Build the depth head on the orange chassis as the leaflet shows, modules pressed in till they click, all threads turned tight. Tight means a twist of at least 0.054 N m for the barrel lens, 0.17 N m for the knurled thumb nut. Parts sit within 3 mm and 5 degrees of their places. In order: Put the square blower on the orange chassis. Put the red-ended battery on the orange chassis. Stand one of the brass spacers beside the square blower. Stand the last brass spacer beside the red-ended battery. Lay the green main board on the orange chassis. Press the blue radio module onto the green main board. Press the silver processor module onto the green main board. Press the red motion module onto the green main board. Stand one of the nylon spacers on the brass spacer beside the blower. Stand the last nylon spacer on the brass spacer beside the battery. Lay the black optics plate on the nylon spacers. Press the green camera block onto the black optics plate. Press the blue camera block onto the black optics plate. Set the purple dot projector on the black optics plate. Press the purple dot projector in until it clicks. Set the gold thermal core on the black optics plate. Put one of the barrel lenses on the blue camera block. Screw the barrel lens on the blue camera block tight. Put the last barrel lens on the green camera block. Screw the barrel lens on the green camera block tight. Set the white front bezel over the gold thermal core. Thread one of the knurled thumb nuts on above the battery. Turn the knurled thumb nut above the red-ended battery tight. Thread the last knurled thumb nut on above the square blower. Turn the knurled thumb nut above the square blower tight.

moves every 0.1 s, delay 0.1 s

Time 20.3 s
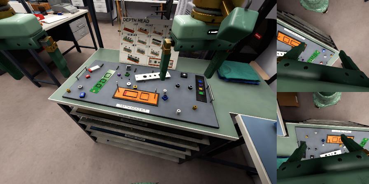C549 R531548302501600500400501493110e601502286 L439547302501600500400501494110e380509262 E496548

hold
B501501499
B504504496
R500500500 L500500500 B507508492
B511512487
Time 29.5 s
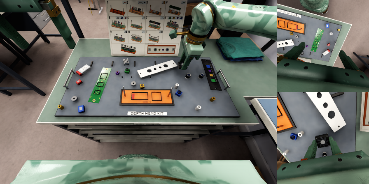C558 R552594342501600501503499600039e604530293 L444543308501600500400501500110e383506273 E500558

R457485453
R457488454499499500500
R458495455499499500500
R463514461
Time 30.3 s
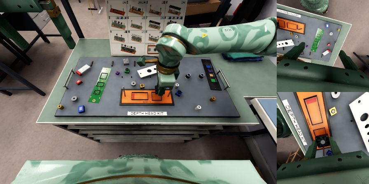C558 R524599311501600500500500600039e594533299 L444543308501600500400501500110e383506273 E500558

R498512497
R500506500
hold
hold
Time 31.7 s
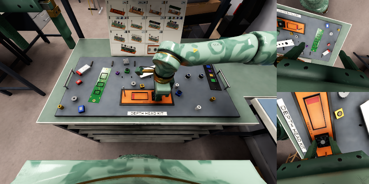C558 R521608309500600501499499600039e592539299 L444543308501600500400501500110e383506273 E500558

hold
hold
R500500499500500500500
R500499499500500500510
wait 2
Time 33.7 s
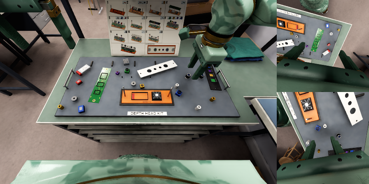C558 R556579320500600501499499600049e616522282 L444543308501600500400501500110e383506273 E500558

R552484516
R548486515500500500500
R539489512
R529492509
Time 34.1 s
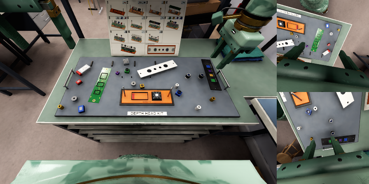C558 R575574326499600501499499600049e624521272 L444543308501600500400501500110e383506273 E500558

R520494506
R511497503
hold
hold
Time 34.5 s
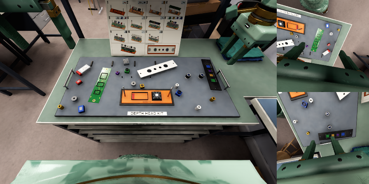C558 R584571329499600500499500600049e625520269 L444543308501600500400501500110e383506273 E500558

hold
L500501500500501500500
L499504504500504500500
L498511510500508500500
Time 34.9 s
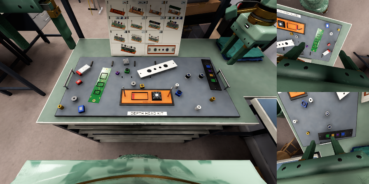C558 R584571329500600500499500600049e625520269 L444544309501600500400501502110e383506273 E500558

L496520517501513500500
L495528521501517500500e500528514
Re501500500 L493533523500520500500e499535514
L491537522500520500500e499536511
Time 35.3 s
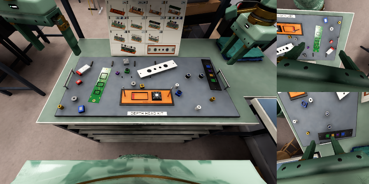C558 R584571329500600500499500600049e625520269 L443553317501600500403501523110e383514277 E500558

L490537519500519500500e499535508
R500499499 L491532514501516501500e499531505
L492525510501511501500
L495515505500506501500
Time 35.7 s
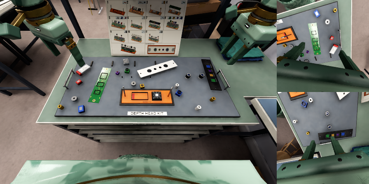C558 R584571329500600500499500600049e625520269 L439568324500600500412500548110e383528281 E500558

L498506501
L500501499500501500500
hold
hold
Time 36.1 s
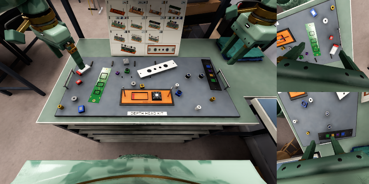C558 R584571329500600500499500600049e625520269 L438571325500600499414500551110e382532281 E500558

L500499500
hold
L498504504501500500460
L495512511501501500460
L491523520500503500460
L487532528500504500479
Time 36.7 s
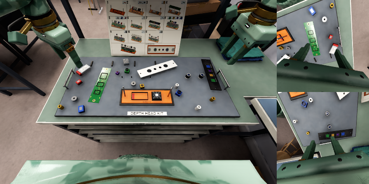C558 R584571329500600500499500600049e625520269 L437574328500600500414500551070e383534281 E500558

L485539533500504500500
L484541534501504500500
L485540531501504500500
L488536526501504500500
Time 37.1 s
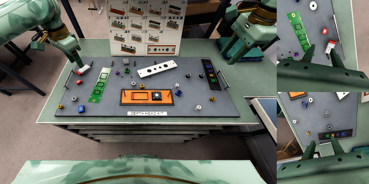C558 R584571329500600500499500600049e625520269 L431589341501600499418501557049e387544284 E500558

L491528521
L493519515502502500500
L495512509
hold
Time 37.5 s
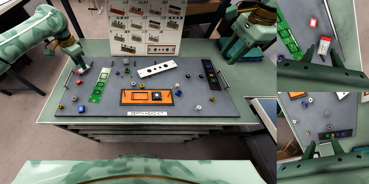C558 R584571329500600500499500600049e625520269 L427602351501600500420501560049e391552287 E500558

hold
hold
hold
L500506498
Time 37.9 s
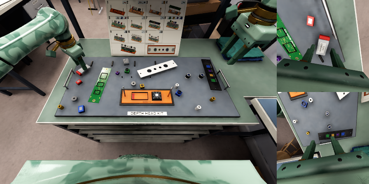C558 R584571329500600500499500600049e625520269 L426604352501600501420500561049e392553287 E500558

L501512497e501510498
L501513498
L500510499
L500505500
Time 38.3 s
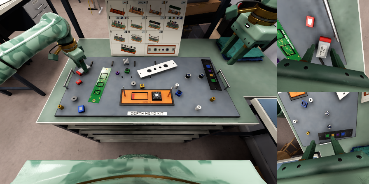C558 R584571329500600500499500600049e625520269 L427608351501600501420500560049e392556286 E500558

hold
L500500499
L499500499500500500460
L499499499500500500460
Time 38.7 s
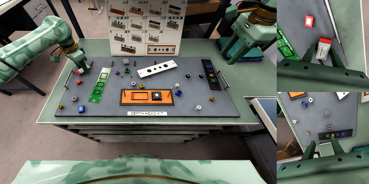C558 R584571329500600500499500600049e625520269 L427609351501600501420500561049e392556286 E500558

L500499500500500500460
L500499500500500500490
L500499500500500500490
L500499499500500500490
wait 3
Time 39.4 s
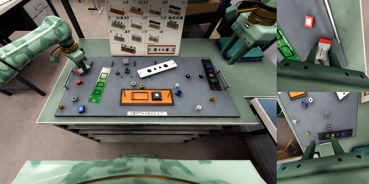C558 R584571329500600500499500600049e625520269 L427609351501600501420500561034e392556286 E500558

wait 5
L500498500
hold
L500499499
hold
L500497499
L500486500
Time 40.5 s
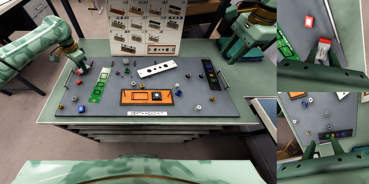C558 R584571329500600500499500600049e625520269 L427609351501600501420500561034e392556286 E500558

L501474499
L509466494500503500500
L519466489500506500500
L533475482499511500500
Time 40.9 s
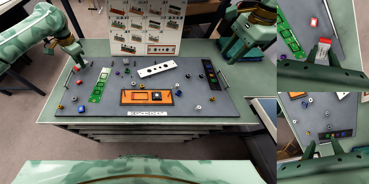C558 R584571329500600500499500600049e626520269 L429598350501600501422500563034e391552287 E500558

L544486476499516500500
L550490473499518500500
L550490473499517499500
L551490473499517499500
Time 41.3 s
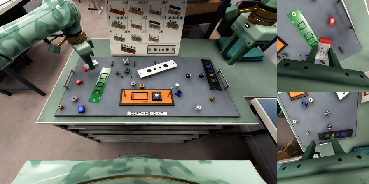C558 R584571329500600500499500600049e625520269 L448591339501600501438500579034e394548290 E500558

L551491472500518500500
L551491472500518500500e526497516
L551490472499517500500e530498516
L550490473499517499500
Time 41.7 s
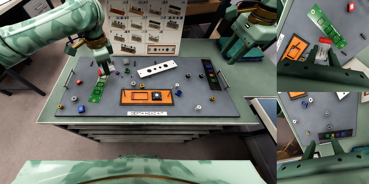C558 R584571329500600500499500600049e625520269 L470587327501600500461500592034e403545296 E500558

L550492473500518499500
L550497472500517500500
L548504474500516500500
L538521479500514499500e533522505
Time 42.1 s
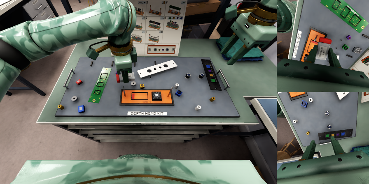C558 R584571329500600500499500600049e625520269 L491585316501600500485500599034e418543303 E500558

L527535485500510499500e524535499
L518536490500506499500e517534496
L512529493500504500500
L506520496
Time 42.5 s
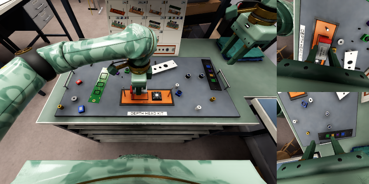C558 R584571329500600500499500600049e625520269 L502598309501600499499501600034e430554303 E500558

L501512499
L499506500
hold
hold
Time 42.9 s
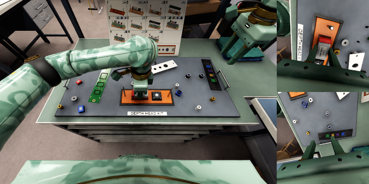C558 R584571329500600500499500600049e625520269 L503603309501600499500501600034e431559302 E500558

hold
L500502498
L500505498501501499500
L500506498
L499506499
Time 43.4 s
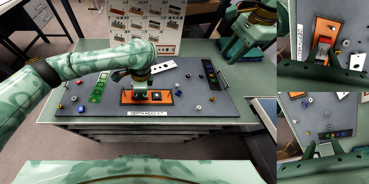C558 R584571329500600500499500600049e625520269 L503604309502600500500500600034e431561301 E500558

L499506499
L500505499
L500503500
hold
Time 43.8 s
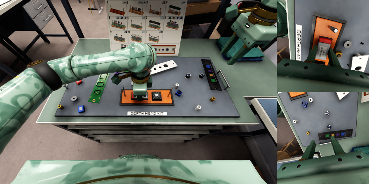C558 R584571329500600500499500600049e625520269 L503607308502600500501500600034e430563301 E500558

L500501500500500500500
hold
hold
L500499500
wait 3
L500500499500500500510
hold
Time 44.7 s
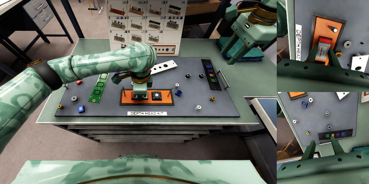C558 R584571329500600500499500600049e625520269 L503607309502600500501500600034e431562301 E500558

hold
hold
R500508493500500500481 L499488500
R500519485 L496475501
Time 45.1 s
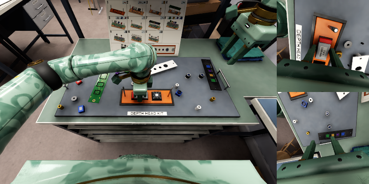C558 R584571329500600500499500600048e625520269 L503607308502600500501500600044e431562301 E500558

R501529476 L486464504
R502536470499500499500 L474459507
R501541468 L462463510e467474498
R501542470500501500500 L454474513e461485492
